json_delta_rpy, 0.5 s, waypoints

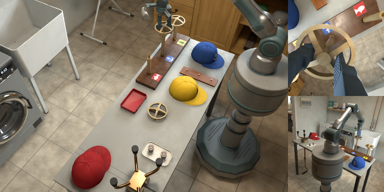R 675 158 293, -1 0 -100, 53 85 0, 45. Base. Camera -215 1267 1422, 42 -44 -80, -73 -68 0

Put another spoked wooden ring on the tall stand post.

{"arm": {"position": {"x": -0.5, "y": 0.1, "z": -13.5}, "grip": 0.39}}
